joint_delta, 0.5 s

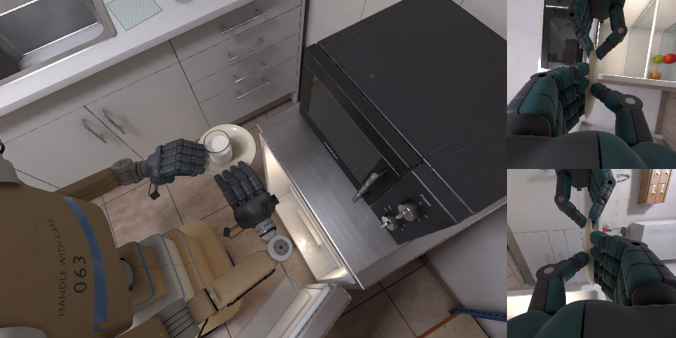R joints 19 -5 67 89 -87 -94, 462 106 798, -7 100 5, 7 -4 100, 0, tips 0 -18 178, 43 8 183, 14 8 183, -14 8 183, -43 8 183. L joints -33 7 109 128 -37 -117, 390 208 792, 91 -41 8, 3 -12 -99, 0, tips 0 12 179, 43 -14 182, 14 -14 183, -14 -14 182, -43 -14 182. Torso joints 447. Camera 440 -246 1593, 10 39 -92, 88 -47 -10

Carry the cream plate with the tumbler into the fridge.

R501499524499499506500t500517493i500491496m500490496r500492497l500492497 L504504509511498495500t500487495i500507497m500511494r500507497l500508497 T449
